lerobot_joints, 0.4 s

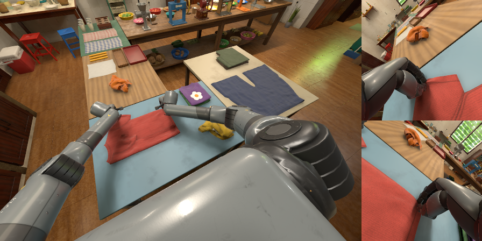R joints 34 36 -56 76 18 -47 58, 655 -181 17, 1 0 -100, 100 0 1, 1, tips 17 41 122, 24 57 123, 6 59 124, -13 56 121. L joints 51 16 -58 39 29 -38 47, 742 136 15, 0 0 -100, -100 1 0, 0, tips 17 -42 121, 24 -57 123, 6 -59 123, -13 -57 121. Torso joints 706. Base. Camera 112 -32 688, 49 -25 -83, -46 -89 0
{"right_j1.pos": 33.5, "right_j2.pos": 36.2, "right_j3.pos": -55.8, "right_j4.pos": 76.4, "right_j5.pos": 18.1, "right_j6.pos": -47.4, "right_j7.pos": 58.0, "right_grip.pos": 1, "right_thumb_x.pos": 17.3, "right_thumb_y.pos": 40.7, "right_thumb_z.pos": 121.5, "right_index_x.pos": 24.5, "right_index_y.pos": 57.4, "right_index_z.pos": 123.3, "right_middle_x.pos": 5.6, "right_middle_y.pos": 59.2, "right_middle_z.pos": 123.8, "right_ring_x.pos": -13.4, "right_ring_y.pos": 56.3, "right_ring_z.pos": 121.0, "left_j1.pos": 50.9, "left_j2.pos": 16.2, "left_j3.pos": -57.9, "left_j4.pos": 39.0, "left_j5.pos": 29.2, "left_j6.pos": -37.9, "left_j7.pos": 46.7, "left_grip.pos": 0, "left_thumb_x.pos": 17.4, "left_thumb_y.pos": -41.5, "left_thumb_z.pos": 120.8, "left_index_x.pos": 24.4, "left_index_y.pos": -56.7, "left_index_z.pos": 123.3, "left_middle_x.pos": 5.6, "left_middle_y.pos": -58.8, "left_middle_z.pos": 122.8, "left_ring_x.pos": -13.4, "left_ring_y.pos": -56.8, "left_ring_z.pos": 121.1, "t1.pos": 705.8, "forward.pos": 0.0, "left.pos": 0.0, "turn_left.pos": 0.0}

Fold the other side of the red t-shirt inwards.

{"right_j1.pos": 33.5, "right_j2.pos": 36.1, "right_j3.pos": -55.9, "right_j4.pos": 76.4, "right_j5.pos": 18.0, "right_j6.pos": -47.4, "right_j7.pos": 58.0, "right_grip.pos": 8, "right_thumb_x.pos": 16.9, "right_thumb_y.pos": 35.9, "right_thumb_z.pos": 123.3, "right_index_x.pos": 24.5, "right_index_y.pos": 59.1, "right_index_z.pos": 124.8, "right_middle_x.pos": 5.6, "right_middle_y.pos": 59.2, "right_middle_z.pos": 124.8, "right_ring_x.pos": -13.5, "right_ring_y.pos": 56.9, "right_ring_z.pos": 121.0, "left_j1.pos": 51.0, "left_j2.pos": 16.0, "left_j3.pos": -58.0, "left_j4.pos": 38.4, "left_j5.pos": 29.3, "left_j6.pos": -37.7, "left_j7.pos": 46.6, "left_grip.pos": 0, "left_thumb_x.pos": 17.8, "left_thumb_y.pos": -45.7, "left_thumb_z.pos": 119.6, "left_index_x.pos": 23.9, "left_index_y.pos": -51.5, "left_index_z.pos": 122.6, "left_middle_x.pos": 5.6, "left_middle_y.pos": -56.9, "left_middle_z.pos": 123.0, "left_ring_x.pos": -13.3, "left_ring_y.pos": -53.8, "left_ring_z.pos": 121.1, "t1.pos": 705.6, "forward.pos": 0.0, "left.pos": 0.0, "turn_left.pos": 0.0}
